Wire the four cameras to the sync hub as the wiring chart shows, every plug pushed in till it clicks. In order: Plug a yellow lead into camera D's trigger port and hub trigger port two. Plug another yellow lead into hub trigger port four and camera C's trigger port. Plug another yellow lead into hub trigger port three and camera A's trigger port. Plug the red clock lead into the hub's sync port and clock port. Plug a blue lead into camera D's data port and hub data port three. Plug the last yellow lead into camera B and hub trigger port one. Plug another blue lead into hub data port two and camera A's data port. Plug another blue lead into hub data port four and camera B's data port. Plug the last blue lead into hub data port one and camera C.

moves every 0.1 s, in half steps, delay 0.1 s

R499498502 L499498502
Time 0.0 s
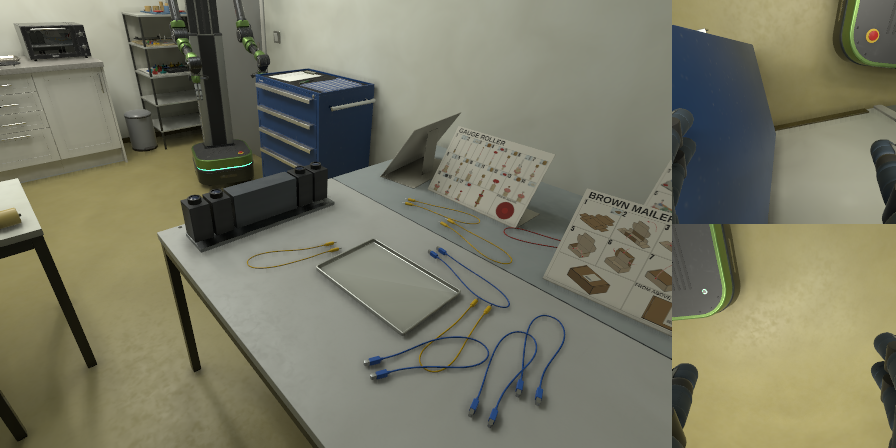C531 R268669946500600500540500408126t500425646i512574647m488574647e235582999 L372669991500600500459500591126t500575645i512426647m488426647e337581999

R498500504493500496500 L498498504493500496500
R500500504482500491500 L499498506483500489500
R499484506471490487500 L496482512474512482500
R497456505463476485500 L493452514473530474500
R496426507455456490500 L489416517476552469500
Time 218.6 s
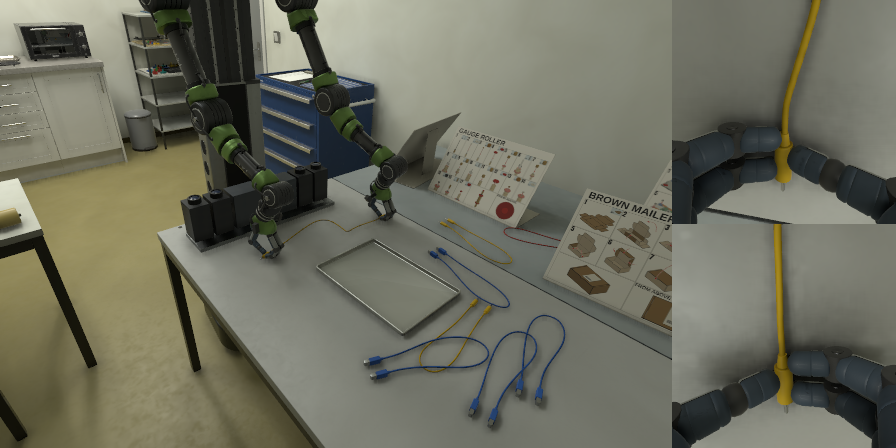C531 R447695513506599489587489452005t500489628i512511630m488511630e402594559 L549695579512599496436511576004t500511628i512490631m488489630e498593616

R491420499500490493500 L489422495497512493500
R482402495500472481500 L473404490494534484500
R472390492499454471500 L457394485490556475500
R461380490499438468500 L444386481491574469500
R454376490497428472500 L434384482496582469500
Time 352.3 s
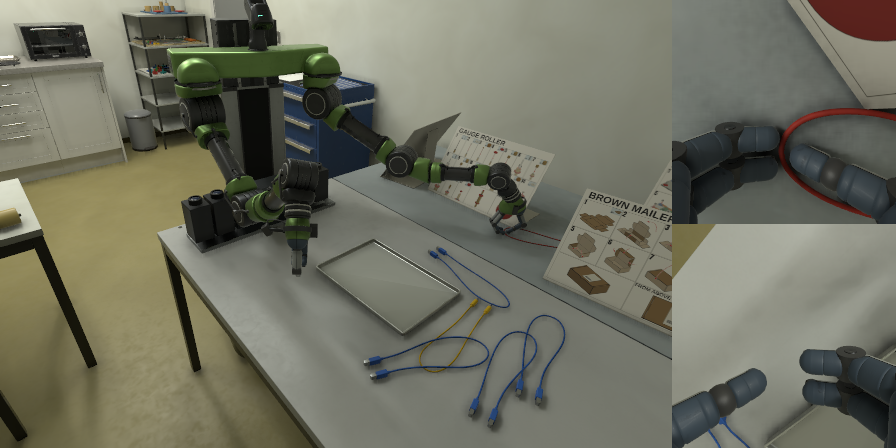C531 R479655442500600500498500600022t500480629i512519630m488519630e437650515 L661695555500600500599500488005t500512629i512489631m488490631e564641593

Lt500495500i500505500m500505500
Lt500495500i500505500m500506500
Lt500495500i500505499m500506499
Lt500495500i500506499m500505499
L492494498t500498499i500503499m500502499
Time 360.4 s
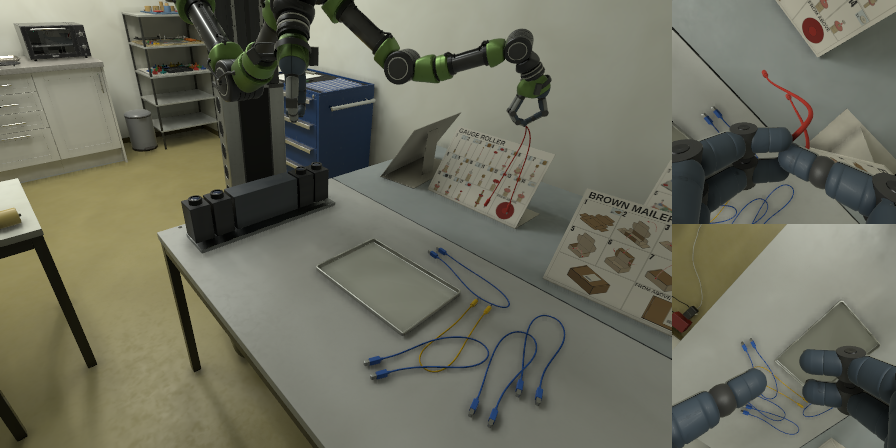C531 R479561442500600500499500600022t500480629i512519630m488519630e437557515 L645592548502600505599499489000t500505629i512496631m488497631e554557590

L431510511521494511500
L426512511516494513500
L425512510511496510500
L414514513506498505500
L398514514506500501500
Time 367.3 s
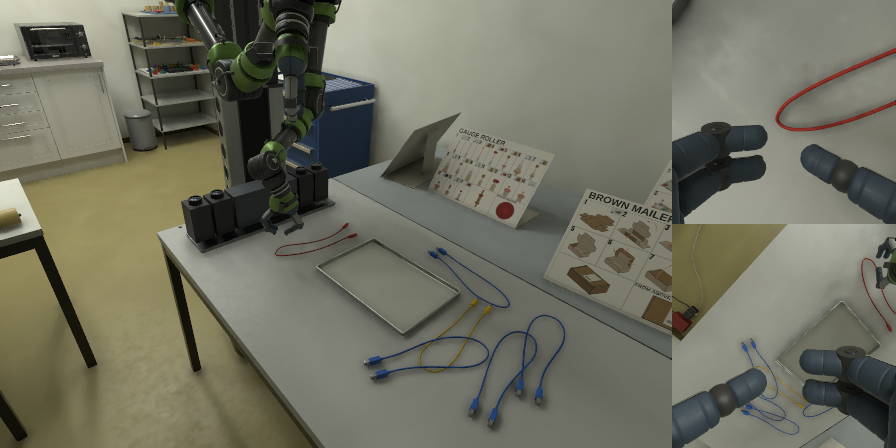C531 R479561441500600500498500600022t500480629i512519630m488519630e437557515 L458676517486599500598514487022t500520629i512481631m488481630e477590596

hold
L499500502
R500508504e501508498 L499510502e499508497
R500522504e501522498 L499524502e499522497
R501534503e501534498 L501534503e501536498
R499534502e501532498 L501532503e501536498
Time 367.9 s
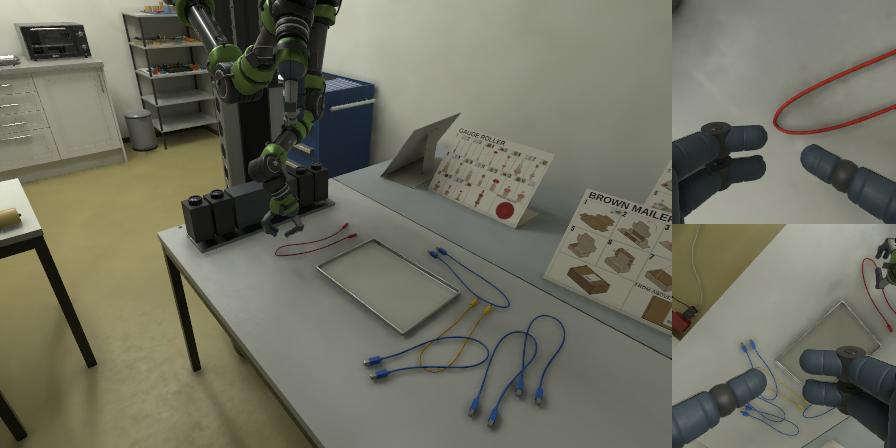C531 R479564442500600500499500600022t500480629i512519630m488519630e437558515 L459679517486599500598514487022t500520629i512481631m488481630e477592596

L501520503e501524498
L499508502
hold
R500498504
hold
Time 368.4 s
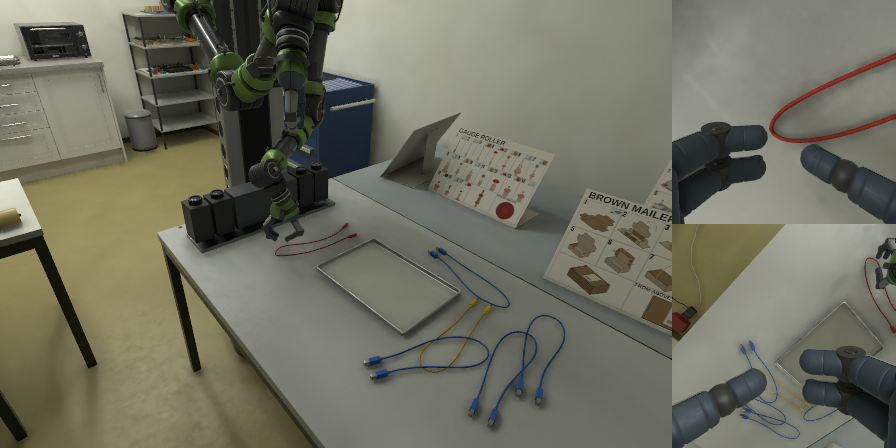C531 R479567441500600500499500600022t500480629i512519630m488519630e437563515 L459682517486599501598514487022t500520629i512481631m488481630e477596596

R501500503
R501502503 L501498503
R503512511500498500500 L503490506500490500500
R506526523502496501500 L507480513500476500500
R513546539503492499500 L515464519498456499500
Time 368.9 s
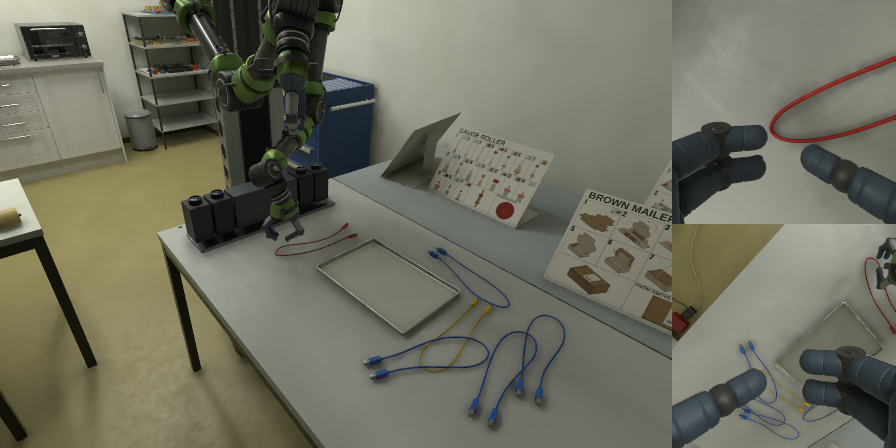C531 R479569442500600500498500600022t500480629i512519630m488519630e437563515 L459682518486599500599514491022t500520629i512481631m488481630e477597597

R522566552503490499500 L527452526498440499500
R532588569504486497500 L541446533499424497500
R537602580504484497500 L556448543499412497500
R538612586504482497500 L566456555489406503500
R539616589505482498500 L573468563476406508500
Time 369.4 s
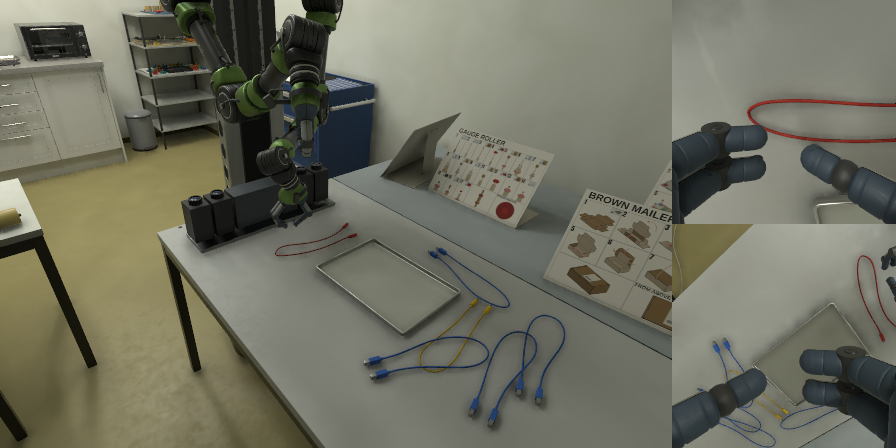C531 R485586455501600503488497599022t500480629i512519630m488519630e435574525 L467671524489599491590514541022t500520629i512481631m488481630e480599602

R539618589505480498500 L576480570471406512500
R538618590505480498500 L576486567473406513500
R538618590505482498500 L575492564479404514500
R538618588506482497500 L572496561485402515500
R537618588506482497500 L569500559490402515500
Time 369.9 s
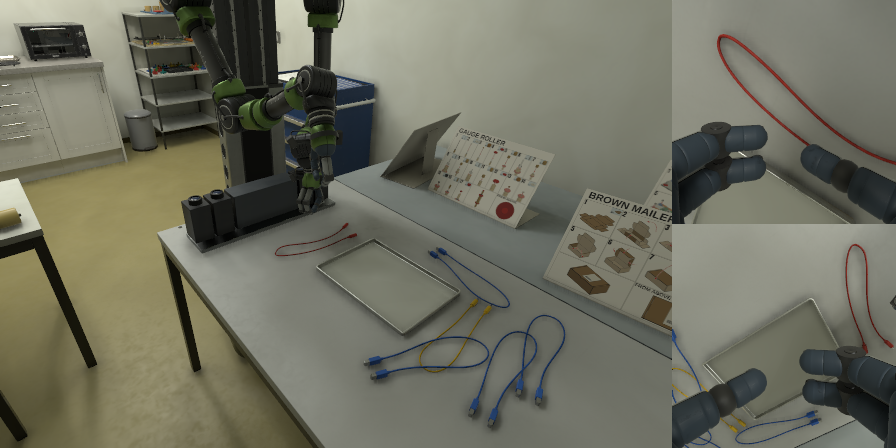C531 R494612475501600507474494596022t500480629i512519630m488519630e429586540 L484667537496594466539532586022t500520629i512481631m488481630e488602625

R537618588505480498500 L567502558494402515500
R538618588505480498500 L566504555501400514500
R538618588505482498500 L566506555505400516500
R537614585505482498500 L566510555509402516500
R534610581505482498500 L565516552512404515500
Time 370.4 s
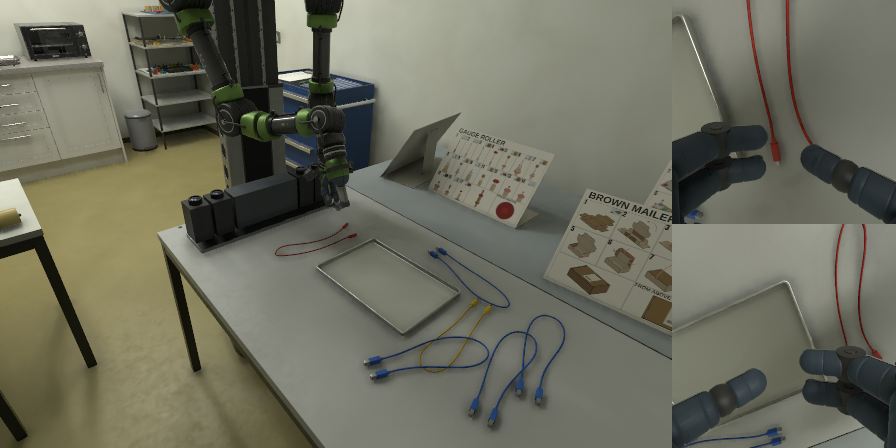C531 R502639494500599511460490591022t500480629i512519630m488519630e425592551 L499668550511594468465534587022t500520629i512481631m488481630e487602637

R531598575505484498500 L557530546519410515500
R526588566505486498500 L548542537524418515500
R521572554503490499500 L535552528527436514500
R518558543503492499500 L525558518527456514500
R510536528501494498500 L514556512523478512500
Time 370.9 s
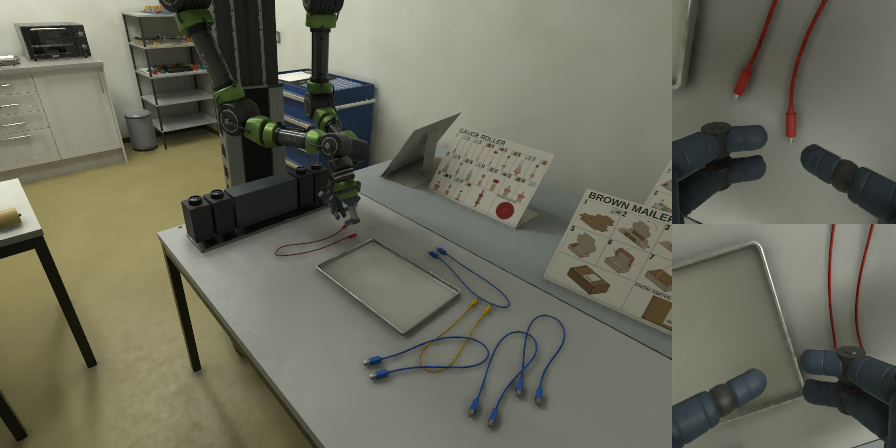C531 R509659508498599515451486586022t500480629i512519630m488519630e425593556 L511677559513599492417515553022t500520629i512481631m488481630e485602634

L506550505518492509500
L501532503512500504500
hold
hold
hold
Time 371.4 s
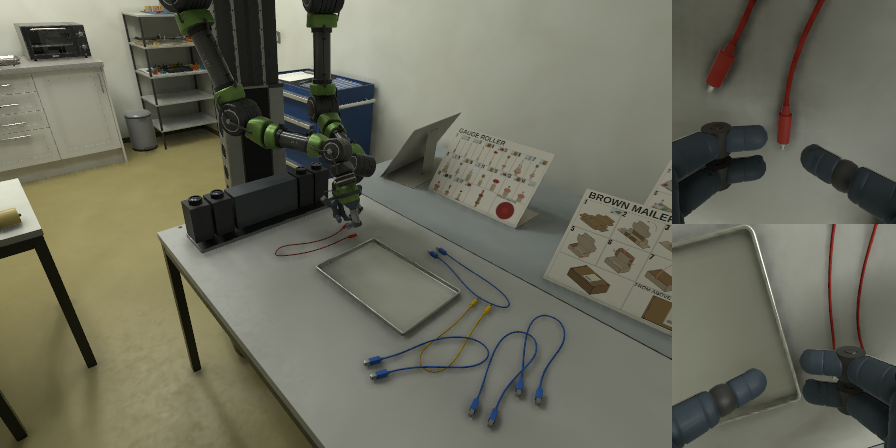C531 R510663511499599515449486585022t500480629i512519630m488519630e426593557 L512685560508600503413505549022t500520629i512481631m488481630e489602625

hold
L500500500
R500498500
hold
hold
hold
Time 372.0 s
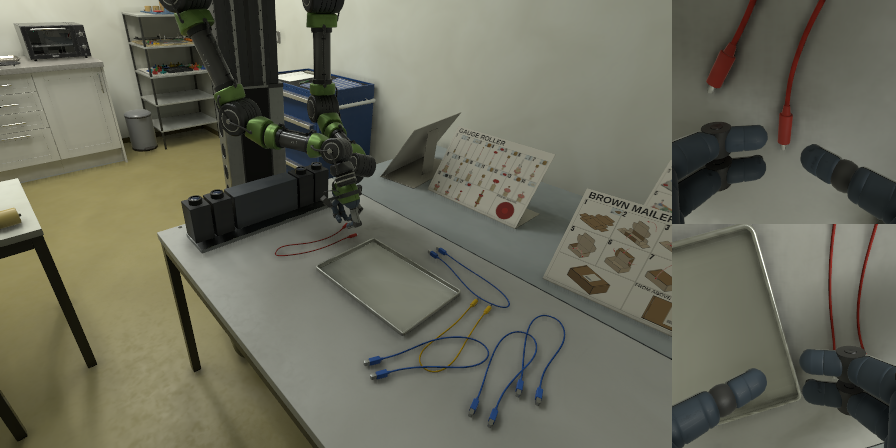C531 R510662511499599515449486585022t500480629i512519630m488519630e426593557 L512685560508600503413506550022t500520629i512481631m488481630e489602625

L497510501
L497524501
L497538501502498501500
L498544499
L501540498
